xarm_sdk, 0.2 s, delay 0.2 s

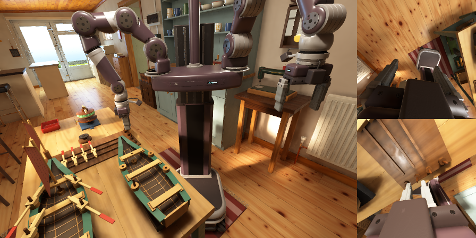R 114 -382 94, 1 1 -100, -96 -26 -1, 25. L 403 286 310, 0 0 -100, 0 -100 0, 94. Base. Camera 872 -42 519, -89 -7 -46, -4 100 -6
right.set_servo_cartesian([114.5, -382.2, 94.3, -179.5, 0.2, -74.7])
right.set_gripper_position(226)
left.set_servo_cartesian([403.5, 286.5, 310.0, 180.0, 0.1, 0.0])
left.set_gripper_position(850)
base.move(0.0, 0.0, 0.0)

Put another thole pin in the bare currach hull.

right.set_servo_cartesian([113.2, -383.0, 87.2, -180.1, 0.3, -75.2])
left.set_servo_cartesian([403.8, 286.8, 309.8, 180.0, 0.1, 0.0])
